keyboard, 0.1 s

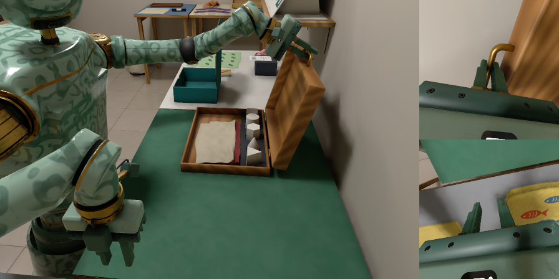R -166 450 300, 0 100 -2, 100 0 -7, 30. L 289 263 822, 89 44 -9, -44 90 5, 10. Base. Camera 1360, -1 56 83, 100 1 0

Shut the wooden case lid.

L> a16 r3 w2 j2 x2
